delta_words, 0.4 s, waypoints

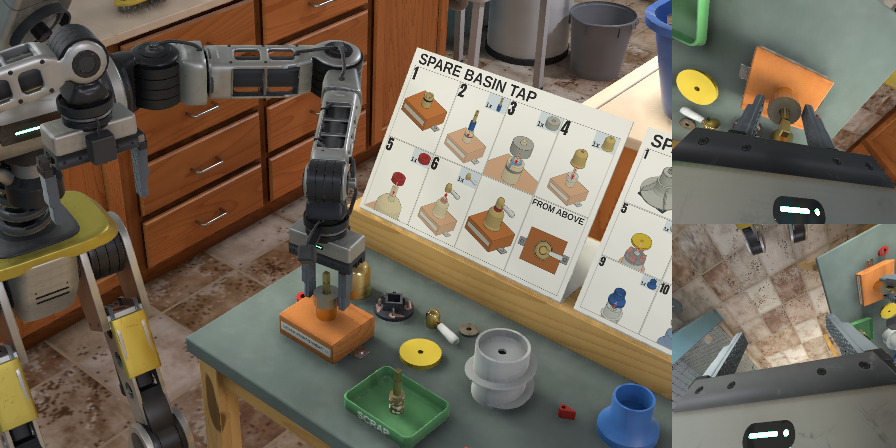R -314 711 1146, 0 100 0, 82 0 57, 110. L -15 972 1283, 0 100 0, -84 0 54, 53. Base. Camera 1052, 0 55 84, 100 0 0

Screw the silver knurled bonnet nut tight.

R right 0 L right 0 tipaway 0 close 52 B500500500
